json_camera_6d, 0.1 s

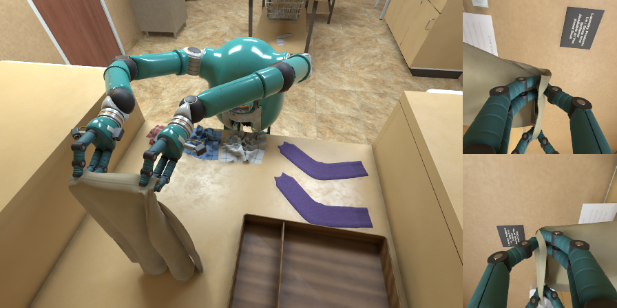R -321 42 513, -9 79 -61, 3 61 79, 0, tips 0 -8 143, 12 7 145, -12 8 145. L -174 59 494, -31 75 -58, -2 -62 -79, 0, tips 0 9 144, 12 -9 146, -12 -8 146. Base. Camera 878, -5 -64 -77
{"right": {"position": [-0.321, 0.042, 0.513], "rotation": [-0.996, -0.051, 0.074, 0.028, 0.612, 0.790], "gripper": 0.000, "thumb": [0.000, -0.008, 0.143], "index": [0.012, 0.007, 0.145], "middle": [-0.012, 0.008, 0.145]}, "left": {"position": [-0.174, 0.059, 0.494], "rotation": [0.951, 0.232, -0.206, -0.020, -0.618, -0.786], "gripper": 0.000, "thumb": [0.000, 0.009, 0.144], "index": [0.012, -0.009, 0.146], "middle": [-0.012, -0.008, 0.146]}, "base": [0.000, 0.000, 0.000]}

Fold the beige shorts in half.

{"right": {"position": [-0.321, 0.044, 0.513], "rotation": [-0.996, -0.051, 0.074, 0.027, 0.611, 0.791], "gripper": 0.000, "thumb": [0.000, 0.009, 0.134], "index": [0.012, -0.006, 0.139], "middle": [-0.012, -0.007, 0.138]}, "left": {"position": [-0.174, 0.059, 0.494], "rotation": [0.951, 0.231, -0.205, -0.019, -0.618, -0.786], "gripper": 0.000, "thumb": [0.000, -0.011, 0.133], "index": [0.012, 0.008, 0.138], "middle": [-0.012, 0.007, 0.138]}, "base": [0.000, 0.000, 0.000]}
